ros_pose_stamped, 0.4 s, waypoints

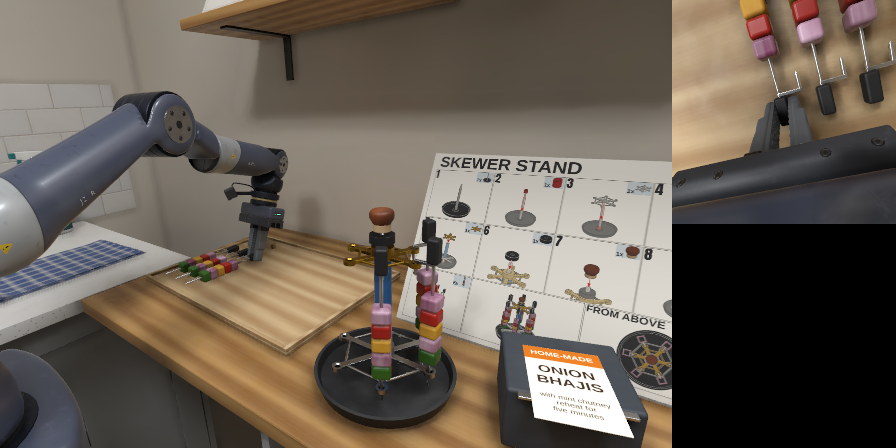R 617 205 938, -34 -1 -94, 0 100 -1, 13. Base. Camera 103 -505 1272, 72 63 -30, 64 -76 -5
pose: {position: {x: 0.6169, y: 0.2051, z: 0.9378}, orientation: {x: -0.002, y: -0.985, z: 0.003, w: 0.173}}
gripper: {position: 0.0129}
base: {forward: 0.0000, left: 0.0000, turn_left: 0.000}

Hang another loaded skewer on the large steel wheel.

pose: {position: {x: 0.6129, y: 0.1965, z: 0.9626}, orientation: {x: -0.029, y: -0.988, z: 0.001, w: 0.151}}
gripper: {position: 0.0066}
base: {forward: 0.0001, left: 0.0002, turn_left: 0.000}
